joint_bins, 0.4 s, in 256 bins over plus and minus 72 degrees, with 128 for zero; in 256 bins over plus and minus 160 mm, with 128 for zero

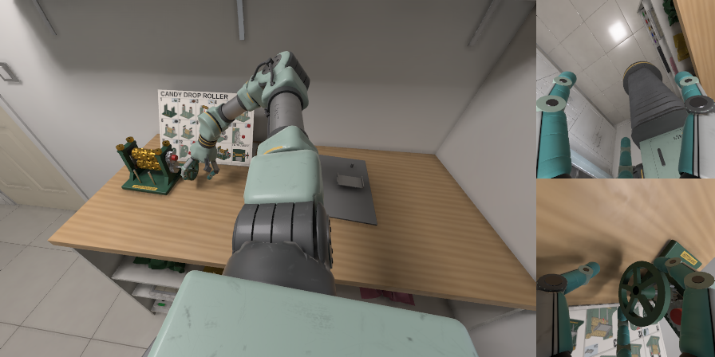R joints -15 104 -23 87 -69 33 154, 415 -644 62, 44 1 -90, 90 -1 44, 89, tips 0 -49 147, 49 23 146, -50 23 146. L joints 129 10 -94 76 -99 128 -68, 452 11 433, 0 0 -100, 0 -100 0, 142, tips 0 82 147, 71 -41 147, -71 -41 147. Torso joints 401. Base. Head -80 42. Camera 40 -86 583, 13 -73 -67, -98 -18 0

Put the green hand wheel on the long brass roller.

113 126 147 123 124 133 129 134 128 128 128 128 128 128 128 128 128 128 128 128 128 128 128 128 255 128 128 128 128 128 128 128 128 128 128 128 128 128 128 128
